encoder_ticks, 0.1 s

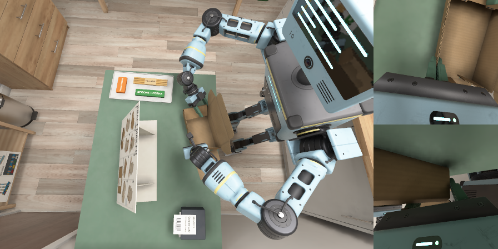R joints 108 38 -104 97 -37 57 74, 412 -50 893, -45 70 -56, -73 -65 -23, 63. L joints 132 38 -123 102 -67 46 -36, 512 134 895, 4 -38 -92, -100 -7 -1, 3. Torso joints 416. Base. Camera 607 261 1770, -9 -27 -96, -99 15 5
3281,2483,864,3149,1622,2700,2886,63,3551,2477,643,3205,1285,2566,1640,3,416,0,0,2048

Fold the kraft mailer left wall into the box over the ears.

3302,2453,845,3107,1637,2752,2855,58,3545,2475,645,3201,1289,2573,1624,1,415,0,0,2048
